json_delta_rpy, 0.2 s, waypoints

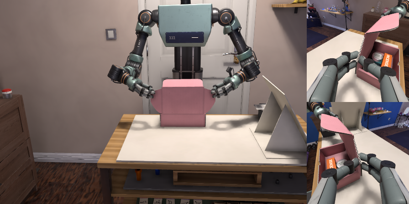R 548 -118 182, 28 88 -38, 95 -30 1, 0, tips 0 -4 143, 12 9 146, -12 11 146. L 517 180 182, 51 -77 -38, -84 -55 0, 0, tips 0 8 144, 12 -5 145, -12 -7 146. Base. Camera 1880 166 592, -93 -20 -32, -20 98 -3

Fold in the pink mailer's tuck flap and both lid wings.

{"right": {"position": {"x": -16.4, "y": 7.3, "z": -1.1}, "rotation": {"roll": 0.4, "pitch": 0.2, "yaw": -10.3}, "thumb": {"thumb_x": 0.0, "thumb_y": 16.8, "thumb_z": -10.3}, "index": {"index_x": 0.0, "index_y": -16.2, "index_z": -7.7}, "middle": {"middle_x": 0.0, "middle_y": -14.9, "middle_z": -6.4}}, "left": {"position": {"x": -14.3, "y": -10.4, "z": -0.8}, "rotation": {"roll": 0.0, "pitch": 0.0, "yaw": 5.8}, "thumb": {"thumb_x": 0.0, "thumb_y": -19.9, "thumb_z": -11.0}, "index": {"index_x": 0.0, "index_y": 13.6, "index_z": -6.7}, "middle": {"middle_x": 0.0, "middle_y": 17.9, "middle_z": -9.1}}, "base": {"forward": -0.1, "left": -0.1, "turn_left": 0.0}}
